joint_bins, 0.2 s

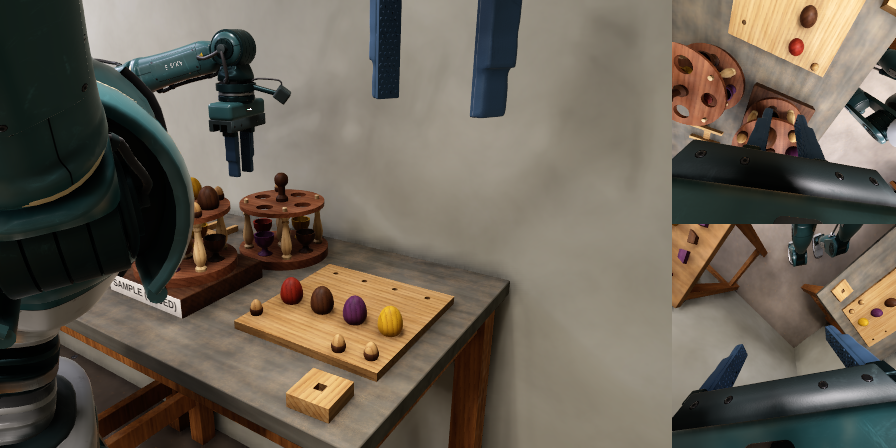R joints 6 134 27 111 -37 98 -146, 298 -291 456, 0 0 -100, 0 100 0, 110. L joints 96 80 -78 124 -79 104 -5, 339 341 263, 0 0 -100, -77 -64 0, 32. Torso joints 457. Base. Camera 67 -613 492, 41 85 -33, 90 -44 -1

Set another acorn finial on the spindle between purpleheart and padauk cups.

128 128 128 128 128 128 128 255 125 119 127 131 126 124 139 74 128 128 128 128
